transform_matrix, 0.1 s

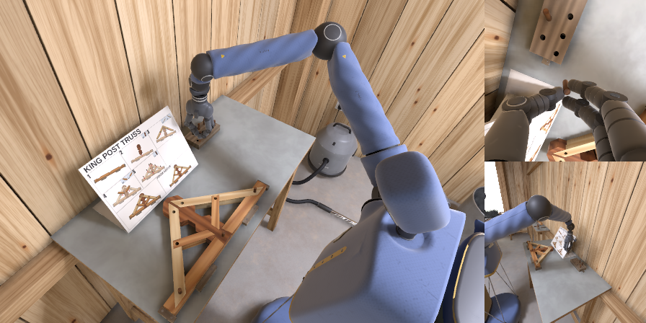R 854 -142 146, 1 0 -100, -89 -46 -1, 0, tips 0 -12 176, 15 13 178, -15 5 176. Base. Camera 191 523 1024, 36 -56 -74, -78 -62 10
matrix: 0.456 -0.890 0.014 0.854 -0.890 -0.456 0.000 -0.142 0.006 -0.012 -1.000 0.146; gripper: 0.000; thumb: 0.000 -0.012 0.176; index: 0.015 0.013 0.178; middle: -0.015 0.005 0.176
base: 0.000 0.000 0.000

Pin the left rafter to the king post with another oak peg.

matrix: 0.457 -0.889 0.020 0.825 -0.890 -0.457 0.007 -0.087 0.003 -0.021 -1.000 0.148; thumb: 0.000 -0.007 0.174; index: 0.015 0.005 0.175; middle: -0.015 0.006 0.175
